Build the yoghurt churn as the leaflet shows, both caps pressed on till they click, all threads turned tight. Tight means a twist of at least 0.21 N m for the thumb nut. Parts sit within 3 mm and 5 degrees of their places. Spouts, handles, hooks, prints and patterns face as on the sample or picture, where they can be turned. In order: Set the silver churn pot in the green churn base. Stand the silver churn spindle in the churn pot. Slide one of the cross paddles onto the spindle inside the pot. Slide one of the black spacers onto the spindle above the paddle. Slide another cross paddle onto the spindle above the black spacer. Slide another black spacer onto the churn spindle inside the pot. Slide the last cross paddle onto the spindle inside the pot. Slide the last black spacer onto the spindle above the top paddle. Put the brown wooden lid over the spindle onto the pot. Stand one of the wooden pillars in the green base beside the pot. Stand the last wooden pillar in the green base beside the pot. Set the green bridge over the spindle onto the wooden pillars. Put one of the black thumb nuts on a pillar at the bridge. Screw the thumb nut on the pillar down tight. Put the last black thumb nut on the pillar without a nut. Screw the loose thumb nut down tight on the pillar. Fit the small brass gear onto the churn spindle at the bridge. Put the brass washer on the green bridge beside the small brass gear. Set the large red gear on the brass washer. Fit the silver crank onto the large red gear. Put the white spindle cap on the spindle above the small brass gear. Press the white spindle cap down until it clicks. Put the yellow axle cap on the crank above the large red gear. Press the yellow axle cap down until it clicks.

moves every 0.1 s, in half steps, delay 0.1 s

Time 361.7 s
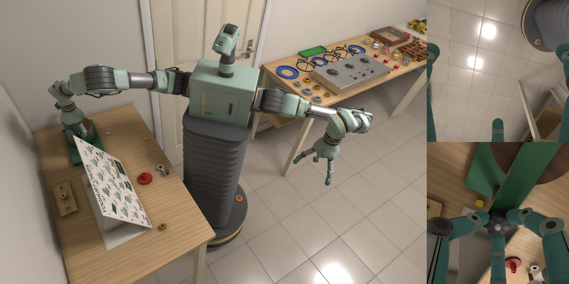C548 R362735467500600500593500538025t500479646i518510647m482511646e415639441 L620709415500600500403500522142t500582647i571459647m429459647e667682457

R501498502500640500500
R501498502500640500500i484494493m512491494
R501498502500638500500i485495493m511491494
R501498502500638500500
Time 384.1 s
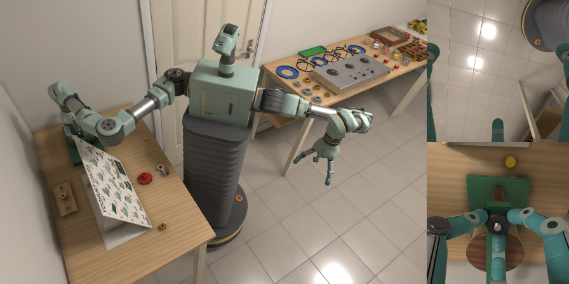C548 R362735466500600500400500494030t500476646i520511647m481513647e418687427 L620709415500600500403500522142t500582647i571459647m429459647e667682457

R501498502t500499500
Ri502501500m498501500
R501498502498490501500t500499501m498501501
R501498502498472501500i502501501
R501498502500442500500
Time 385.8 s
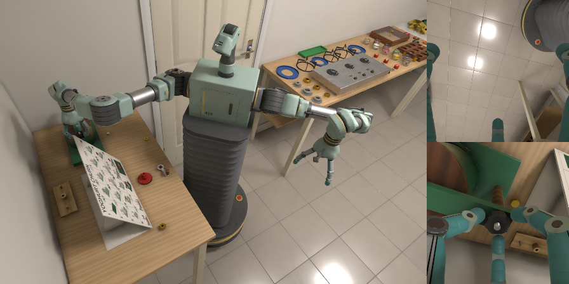C548 R362735466500600500543500410038t500473647i523513647m477514647e418661429 L620709415500600500403500522142t500582647i571459647m429459647e667682457

hold
hold
hold
hold
hold
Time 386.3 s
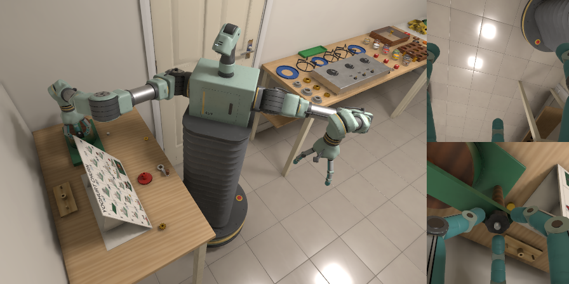C548 R362735466500600500556500417038t500473647i523513647m477514647e418659429 L620709415500600500403500522142t500582647i571459647m429459647e667682457

R499500503
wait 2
R499500503t500505500i495497500m504497500
hold
Rt500505500i495497500m504497500
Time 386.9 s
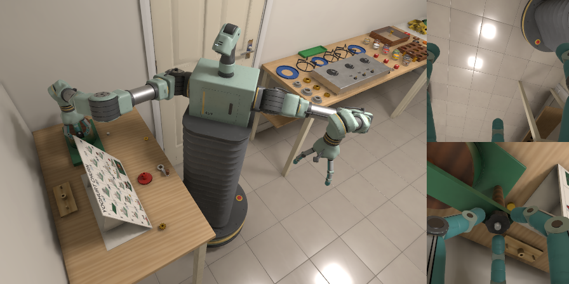C548 R362735467500600500555500417036t500474647i523513647m478514647e418659429 L620709415500600500403500522142t500582647i571459647m429459647e667682457

Rt500505500i494497500m504497500
Rt500501500i499500500m504497500
Rt500503499i495498498m503498499
Rt500508496i489493494m510494495
Rt500512495i485492492m513493493
R501498502500508500500t500511495i486492493
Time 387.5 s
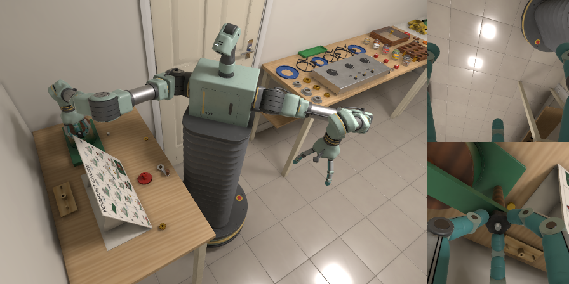C548 R362735467500600500555500417026t500479647i519510647m482510647e418659429 L620709415500600500403500522142t500582647i571459647m429459647e667682457

R501498502500522500500
R501498502500544500500
R501498502500568500500
R501498502500586500500t500511495i484493492m512491493
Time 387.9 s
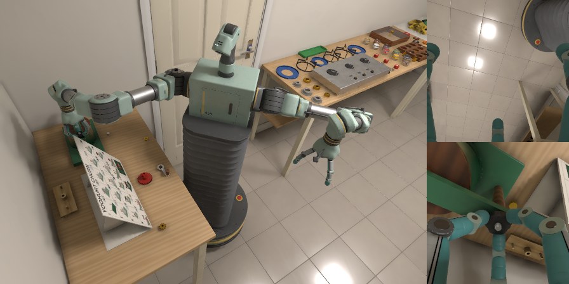C548 R362735467500600500543500410026t500479646i519509647m483512646e418661429 L620709415500600500403500522142t500582647i571459647m429459647e667682457

R501498502500596500500t500513494i482493491m513489492
R501498502500600500500t500514494i480492490m515488491
R501498502500600500500m514487491e504546491
R501496502500590500500i479494490
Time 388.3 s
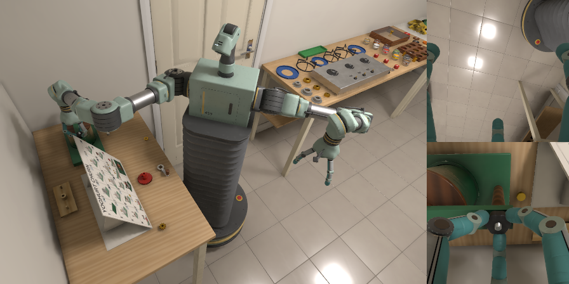C548 R362735467500600500492500400025t500479646i520508647m484512646e418668427 L620709415500600500403500522142t500582647i571459647m429459647e667682457

R503496501500570500500m512485492
R501496502500550500500i478499490m511482491
R499496503500538500500t500514493i477501491m510480491
R499496503498536501500
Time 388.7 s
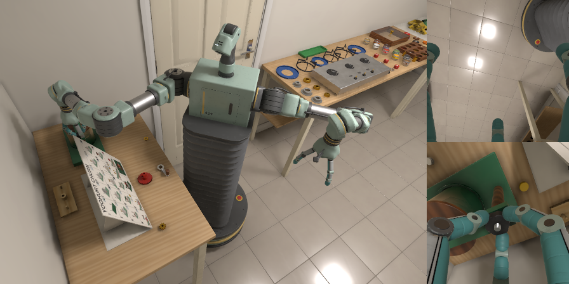C548 R362735466500600501455501411026t500479646i520504646m486515646e419673426 L620709415500600500403500522142t500582647i571459647m429459647e667682457

R499496503498534501500i476503491m509478491
R501496502498534501500
R501498502500494500500i476503491m509478491
hold
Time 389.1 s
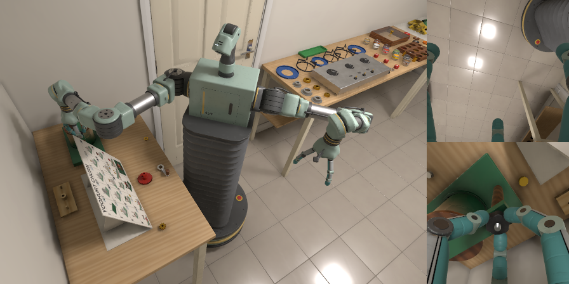C548 R362735467500600500440500420025t500479646i519506646m484513646e419676426 L620709415500600500403500522142t500582647i571459647m429459647e667682457

hold
hold
hold
Rt500511496i485498494m510487493
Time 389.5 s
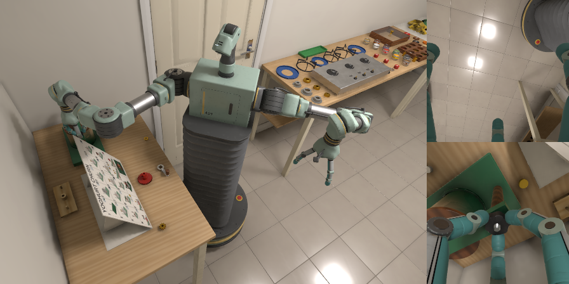C548 R362735466500600500448500415026t500479647i518509647m482511647e419675426 L620709415500600500403500522142t500582647i571459647m429459647e667682457

Rt500503499i496500499m503496499
Rt500499500i501500500m500501500
R499496503t500498500i502501500m498501500
R499478503t500497500i502502500m497501500
R499456503t500496500i504503500m496501500
R499422503t500487500i512508500m489506500
R501396502t500487500i513508500m488506500
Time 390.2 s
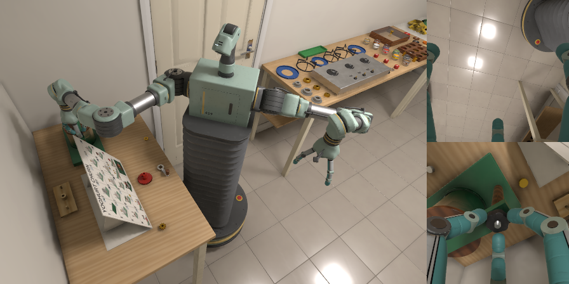C548 R362733466500600500447500415032t500475647i520511647m479513647e419673426 L620709415500600500403500522142t500582647i571459647m429459647e667682457

R501378502
R501376502
R499394503
R499418503t500499500
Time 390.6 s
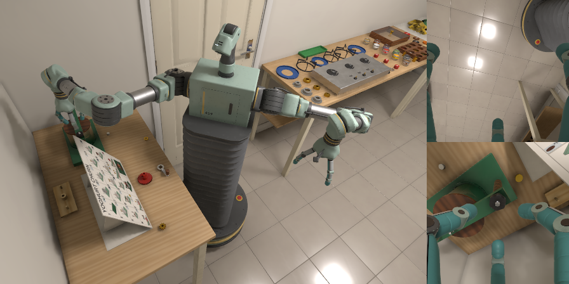C548 R362715466500600500447500415059t500463647i533518647m468519647e420659428 L620709415500600500403500522142t500582647i571459647m429459647e667682457

R499452503i500501500
R499476503
hold
hold
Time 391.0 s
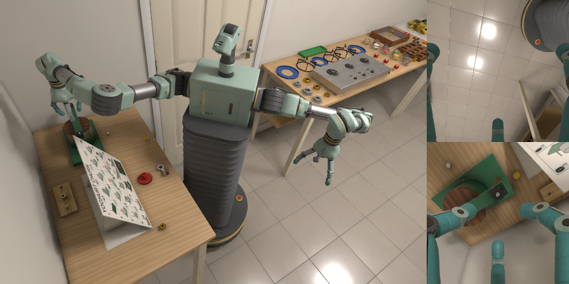C548 R362705466500600500447500415060t500462647i533519647m467519647e421652430 L620709415500600500403500522142t500582647i571459647m429459647e667682457

hold
B497500504
B488501517
B475502536
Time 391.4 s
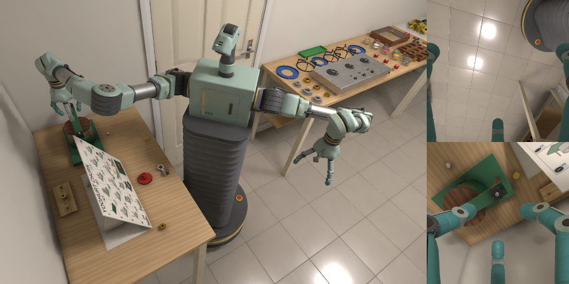C548 R362705466500600500448500415060t500462647i533519647m467519647e421651430 L621709416500600500402500522142t500582647i571459647m429459647e667682458

B463503554
B456503565
B453503569
B455503565
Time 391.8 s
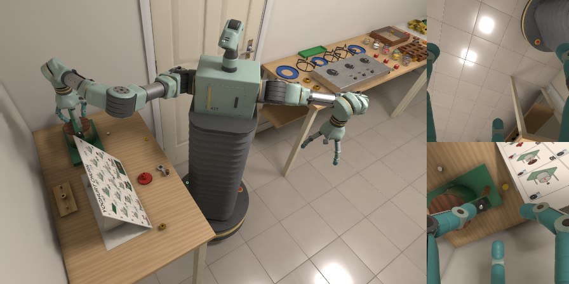C548 R373704456500600500461500408060t500462647i533519647m467519647e434651429 L636709445500600499400500507142t500582647i571459647m429459647e674683489

B462503555
B474502539
B488501520
B492502513
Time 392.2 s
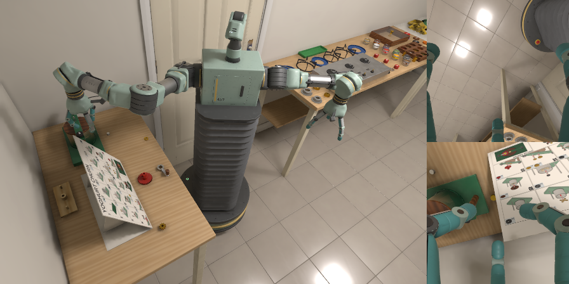C548 R384704450500600500474500403060t500462647i533519647m467519647e450652430 L647709475500600499400500493142t500582647i571459647m429459647e678682525

B486506523
B473511543
B462515559
B456517568
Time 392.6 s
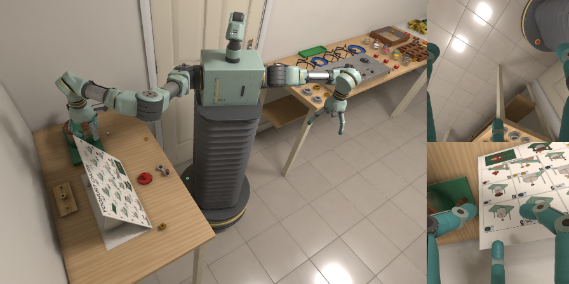C548 R392706441501600501482501402060t500462647i533519647m467519647e458651431 L651709487500600501401500485142t500582647i571459647m429459647e680682541

B455517569
B459515562
B468512549
B481507531
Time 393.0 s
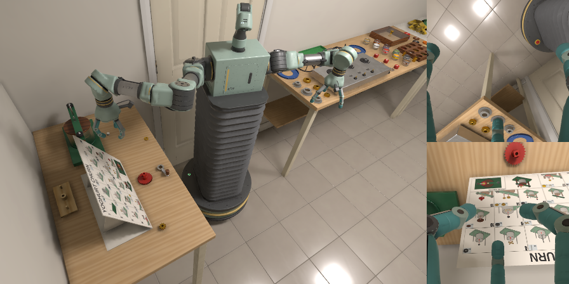C548 R416703440500600499500499400060t500462647i533519647m467519647e482651437 L663709532499600499405499468142t500582647i571459647m429459647e679683586

hold
hold
hold
hold
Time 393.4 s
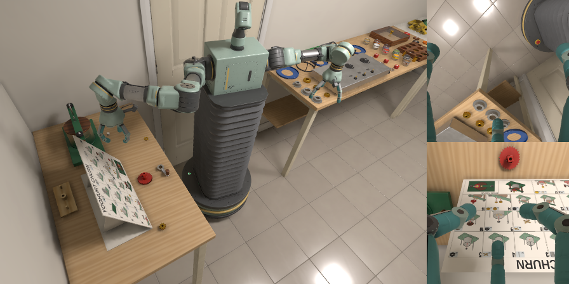C548 R418705436500600500503500400060t500462647i533519647m467519647e488652439 L662709537500600500406500465142t500582647i571459647m429459647e678682598

hold
hold
hold
hold
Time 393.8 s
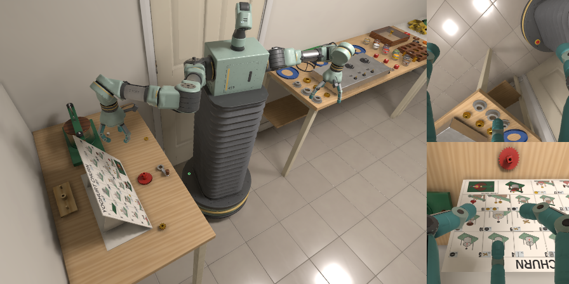C548 R419704437500600500503500400060t500462647i533519647m467519647e488651439 L663709538500600499407500464142t500582647i571459647m429459647e677682598

hold
hold
hold
hold
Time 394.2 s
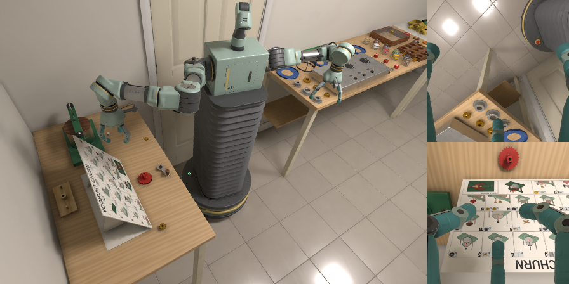C548 R419705436500600500503500400060t500462647i533519647m467519647e488651439 L663709537500600500407500464142t500582647i571459647m429459647e677682598

hold
R509510491500492500500
R522526471500484500500
R542548447500472500500
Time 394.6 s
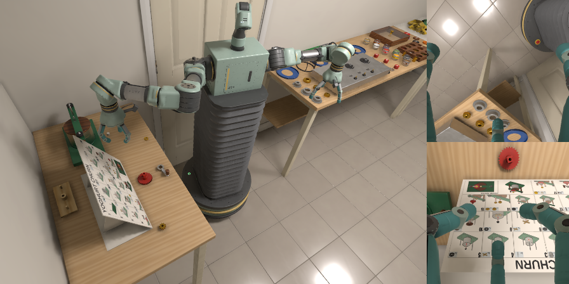C548 R419705436500600500505500400060t500462647i533519647m467519647e488651439 L663709538500600499407500464142t500582647i571459647m429459647e677682598

R555562432500464500500
R564572422498460500500
R568576418498456500500
R568576418498456498500
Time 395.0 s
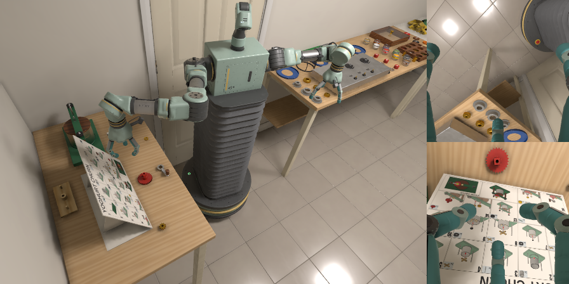C548 R428715425500600500524500403060t500462647i533519647m467519647e496659437 L663709537500600500407500464142t500582647i571459647m429459647e677682598

R568576418500456500500
R568576418500456500500
R568578418500456500500
R568578418498456498500e528556500
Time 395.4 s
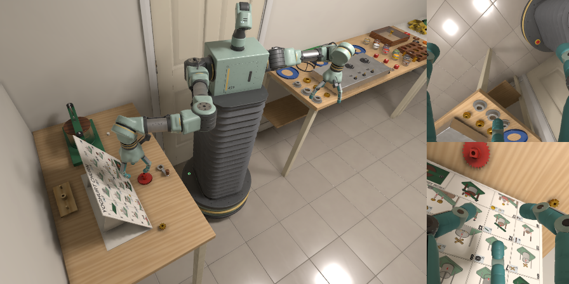C548 R440728411500600500548501412060t500462647i533519647m467519647e504669436 L663709537500600499407500464142t500582647i571459647m429459647e677682598

R568578418498456498500e524554502
R566576418498456500500
R566578418500456500500
R566576418500456500500
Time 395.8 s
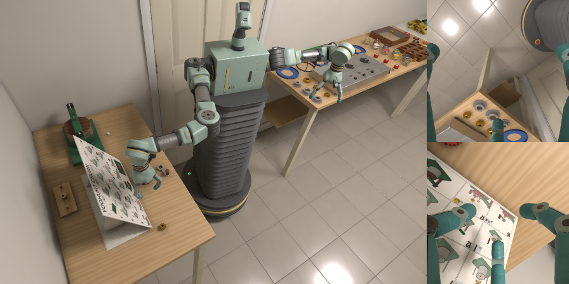C548 R451741397500600500568500427060t500462647i533519647m467519647e508678436 L663709537500600500407500464142t500582647i571459647m429459647e677682598

R566576418498456500500
R564572422498458500500
R559568428498462500500
R548556441498472498500
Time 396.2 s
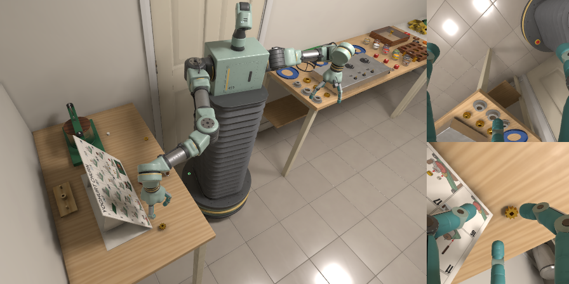C548 R462754384500600501584501446060t500462647i533519647m467519647e508688437 L663709537500600499407500464142t500582647i571459647m429459647e677682598

R537542456498480498500
R522524475
R511510489
hold
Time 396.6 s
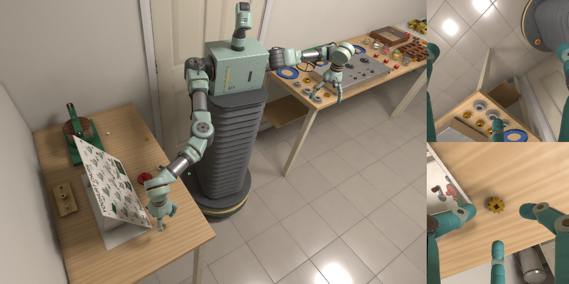C548 R468761376500600500590500455060t500462647i533519647m467519647e503693437 L663709537500600499407500464142t500582647i571459647m429459647e677682598

hold
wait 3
R496498502
hold
hold
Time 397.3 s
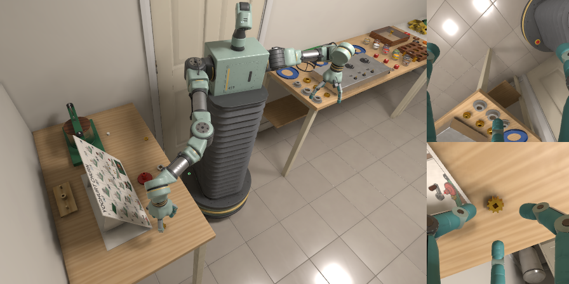C548 R468761376500600500590500455060t500462647i533519647m467519647e503694437 L663709537500600500407500464142t500582647i571459647m429459647e677682598

hold
R498496502
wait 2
R496514502t500505500i495497500m505497500
R496534504
R494556504t500505500
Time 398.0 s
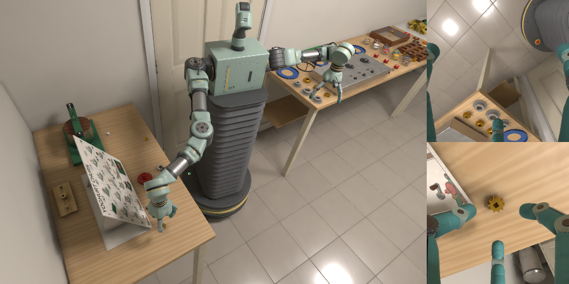C548 R468761376500600500590500455059t500462647i533519647m468519647e502694437 L663709537500600500407500464142t500582647i571459647m429459647e677682598

R496564504t500505500i495497500m505497500
R496560504t500505500i495497500m505497500
R496548502t500505500i495497500m505497500
R498534502t500505500i495497500m505497500
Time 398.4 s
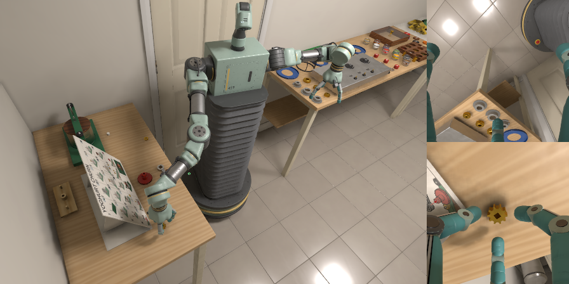C548 R467771376500600500590500456045t500469647i526515647m474515647e499699437 L663709537500600500407500464142t500582647i571459647m429459647e677682598

R498522504t500505500i495497500m505497500
Rt500505500i495497500m505497500
Rt500505500i495497500m505497500
Rt500505500i495497500m505497500
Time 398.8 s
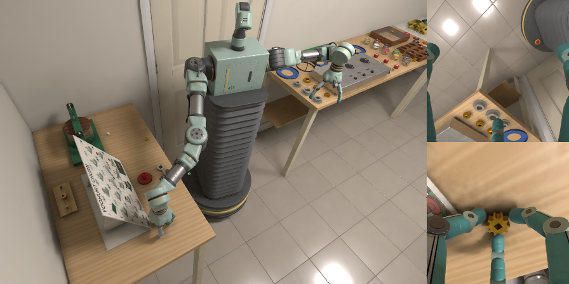C548 R467776376500600500590500455032t500475647i521512647m480512647e498702438 L663709537500600499407500464142t500582647i571459647m429459647e677682598

Rt500505500i495497500m505497500
Rt500505500i495497500m505497500
Rt500505500i499499500m501499500
R498498502t500505498i493496496m507496496
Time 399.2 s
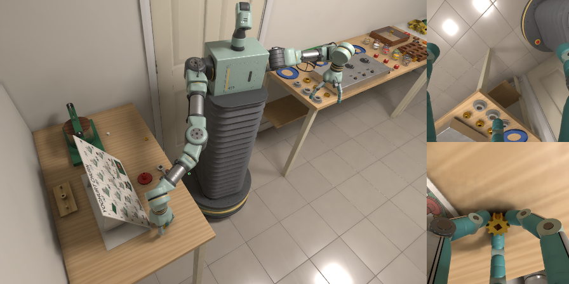C548 R467776376500600500590500455022t500481647i517510648m484509648e498702438 L663709537500600500407500464142t500582647i571459647m429459647e677682598

Rt500510495i486492492m514492492
Rt500514492i480488488m520489488
Ri481489489
Rm518490489
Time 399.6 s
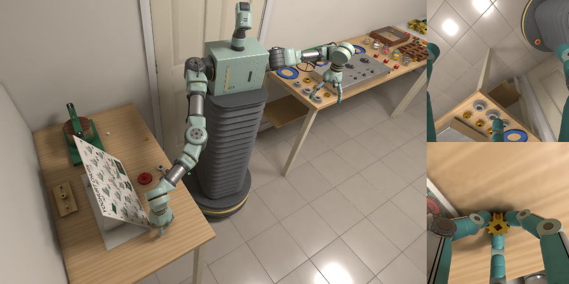C548 R467776376500600500590500455019t500482646i515509647m485509647e497703438 L663709537500600500407500464142t500582647i571459647m429459647e677682598

hold
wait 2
R500496504
hold
hold
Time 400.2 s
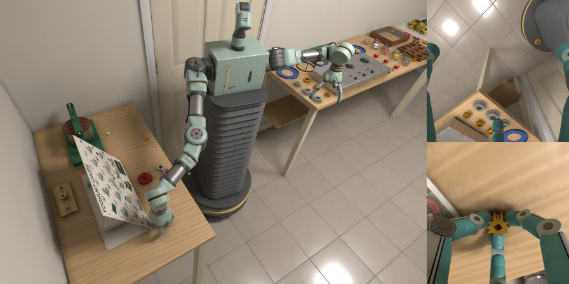C548 R467776376500600500590500455019t500482646i515509647m485508646e497703438 L663709537500600500407500464142t500582647i571459647m429459647e677682598

hold
R500476504500502500500
R500450504500506500500
R496418506500516502500
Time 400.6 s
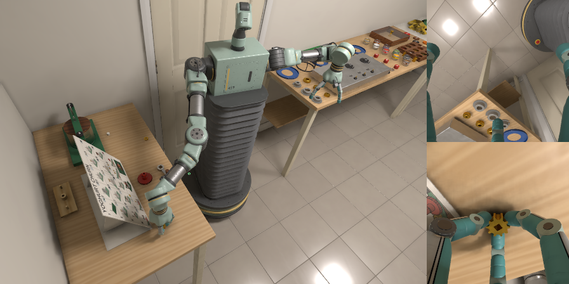C548 R467776376500600500589500455019t500482646i515509647m485508646e498702438 L663709537500600500407500464142t500582647i571459647m429459647e677682598

R489400511500524500500
R472402526500528500500
R455414545500530500500e524446494
R431428563500530500500
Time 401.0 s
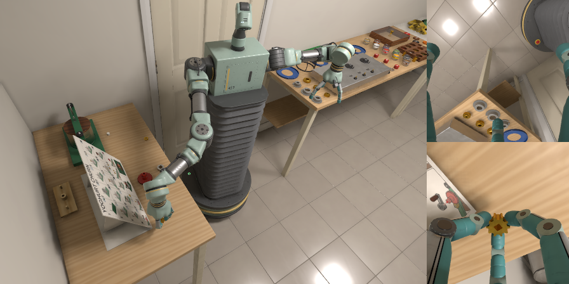C548 R466762377500600500584500446019t500482646i515509647m485508646e503695437 L663709537500600500407500464142t500582647i571459647m429459647e677682598

R419436577502532500500
R410440586502534500500
R406442588502534500500
R406442590500534500500
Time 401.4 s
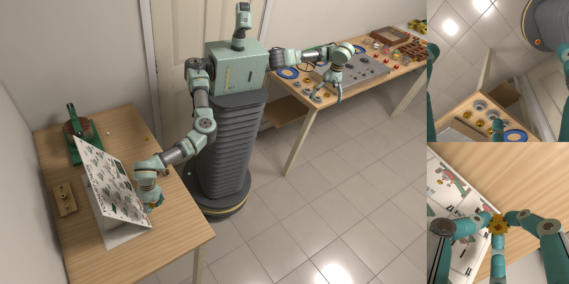C548 R454751388500600500573500432019t500482646i515509647m485508646e506687436 L663709537500600499407500465142t500582647i571459647m429459647e677682598

R406440588500534500500
R406440588500534500500
R406440588502534500500
R406440588502534500500
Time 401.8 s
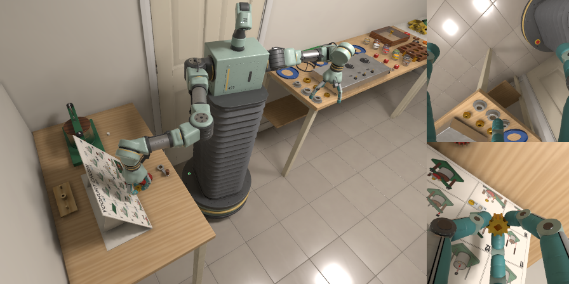C548 R439741402500600499559499419019t500482646i515509647m485508646e501680435 L663709537500600500407500464142t500582647i571459647m429459647e677682598

R406442588502536500500
R406442588500536500500
R406442588500536500500m518491490e427452505
R406442588500534500500
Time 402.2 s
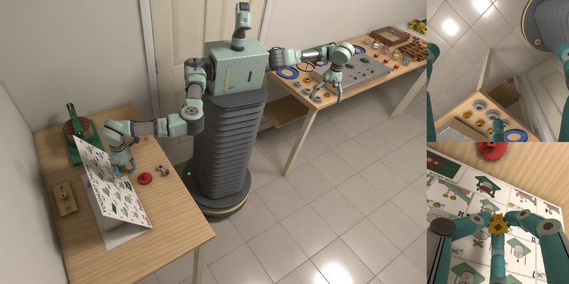C548 R424732416500600500541500409019t500482646i515509647m485508646e491673435 L663709537500600500407500464142t500582647i571459647m429459647e677682598

R406444588500534500500
R406446590500534500500
R406448590500534500500
R406448590502534500500
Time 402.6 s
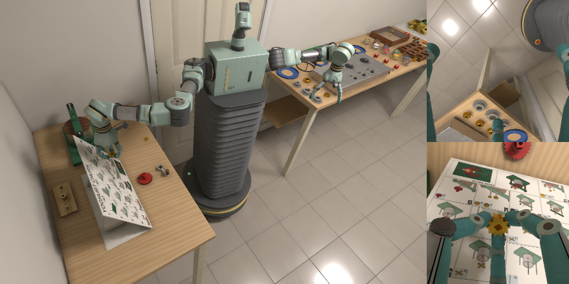C548 R409723431500600500523500403019t500482646i515509647m486509646e478665437 L663709537500600500407500464142t500582647i571459647m429459647e677682598

R406450590500534500500
R406454590500534500500
R406460590500532500500
R406472590500532500500
